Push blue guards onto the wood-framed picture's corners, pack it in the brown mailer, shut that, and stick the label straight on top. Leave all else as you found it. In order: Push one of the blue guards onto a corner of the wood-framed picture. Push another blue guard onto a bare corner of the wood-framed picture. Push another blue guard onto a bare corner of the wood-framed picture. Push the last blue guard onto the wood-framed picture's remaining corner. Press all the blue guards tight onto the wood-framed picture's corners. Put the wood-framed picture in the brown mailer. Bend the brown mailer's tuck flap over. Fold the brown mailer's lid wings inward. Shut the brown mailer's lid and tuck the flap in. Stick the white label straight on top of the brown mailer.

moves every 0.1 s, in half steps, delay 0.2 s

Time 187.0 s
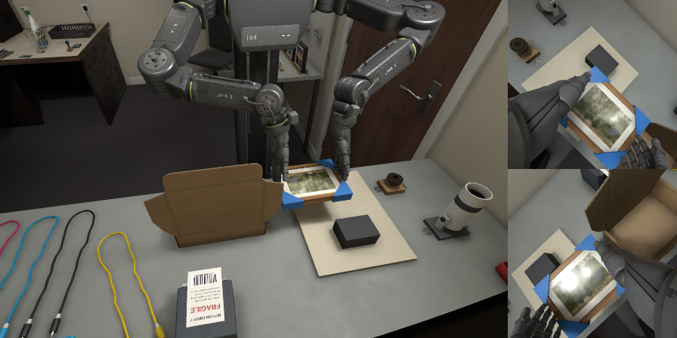C543 R525620380581559497445572458025t547587562i522620581m504630585r485622581l467603571e434570417 L541620383426560469433428520025t547413562i522379581m503371586r485378582l467397572e610550447

Rm502488511 Lr502512512 B501484500
B501471500
Rm502488511 B501459500
Rl500501500 Lm501512512r502511511 B500449500
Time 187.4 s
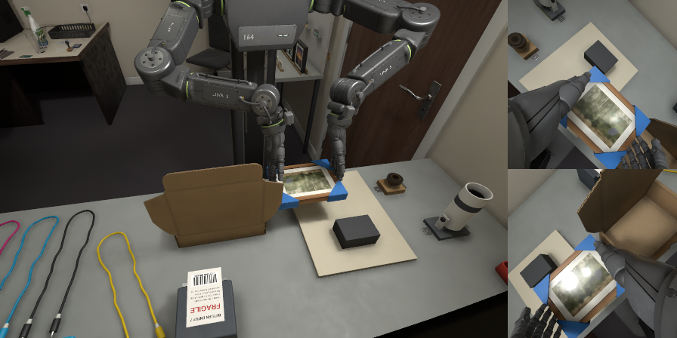C543 R522621379580560497444572458025t547587562i522620581m504629585r485622581l467602573e428570416 L537621381426559469434427519026t547413562i522379581m503371585r485378581l467397572e604550446

Rr500489511l499502498 B499442500
Ri501499501m502488512 Lr502512511 B499439500
B500439500
Rr500489510 B500442500
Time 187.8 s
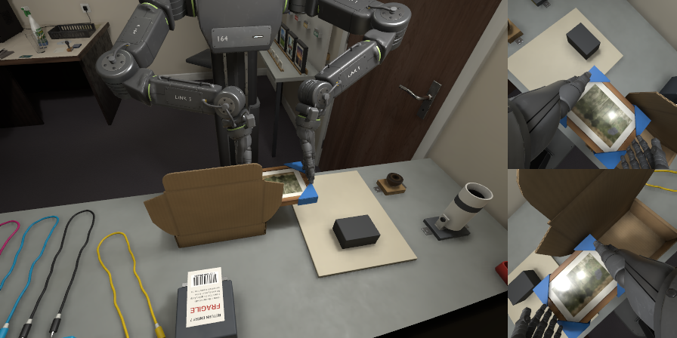C543 R496621375580559496445572458025t547587562i522620581m504629585r485622581l467603572e404570412 L511620378426560469434428519026t547413562i522379581m504371585r485378581l467397572e581550442

Ri500500501r500489510 Lm501512511r502513511 B500446501
Ri500501500 B500454500
Rr501488511 B500463500
Lr502513511 B500475500
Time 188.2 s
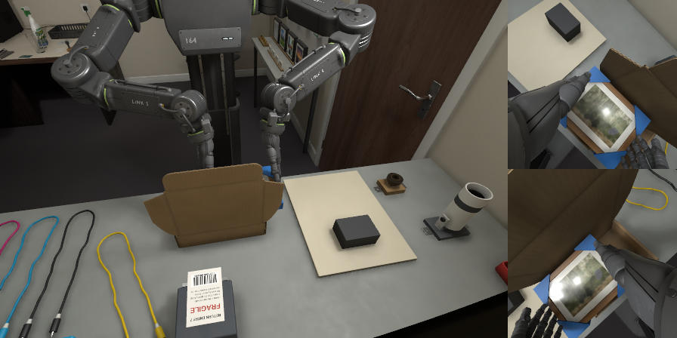C543 R474621370580559497445572458025t547587562i523620582m504630585r485623581l466603571e382570407 L489620373426560469433428519025t547413562i522379581m504371586r485379582l467397572e559550438

Rr501487512 Lr502513512 B500487500
hold
hold
Ll499499499
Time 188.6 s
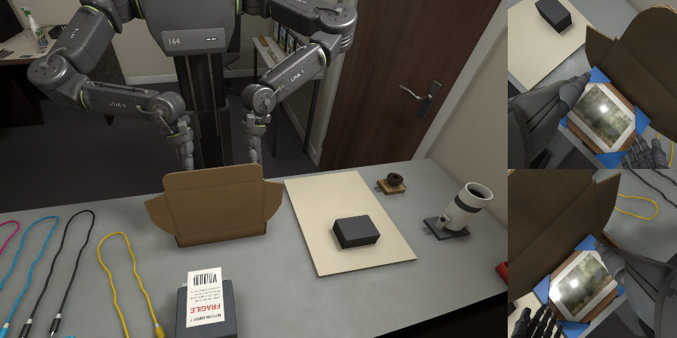C543 R467621369580559497445572458026t547587562i523620582m504630585r485622581l466603571e376570406 L482620372426560469433428519025t547413562i522379581m504371586r485378582l467397572e552550437

hold
Rr501487513
Rr501486513 Ll500501501
Rm503487512
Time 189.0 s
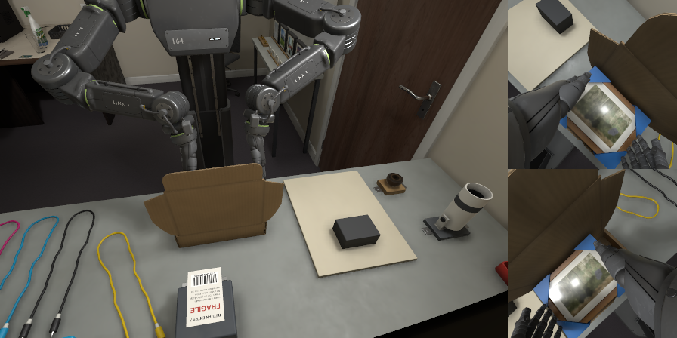C543 R468621370580560497445572458026t547587562i523620582m504630585r485622581l466603572e376570406 L484620372426560469434428519025t547413562i522379581m504371586r485378582l466396571e552550437

Lr501513512
Rm502487512
Rm502486512
Lm500512511
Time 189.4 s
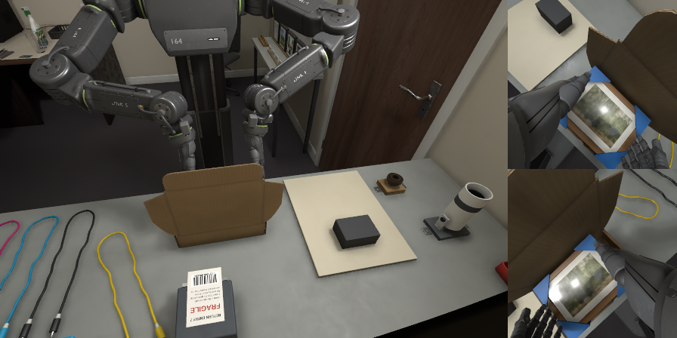C543 R468621369580560496445572458025t547587562i523620582m504629586r485622582l466603572e376570406 L483620372426560469434428519025t547413562i522379581m504371586r485378582l466397572e552550437

hold
Lr502513512
Rr500487512
R509498507 L483500501
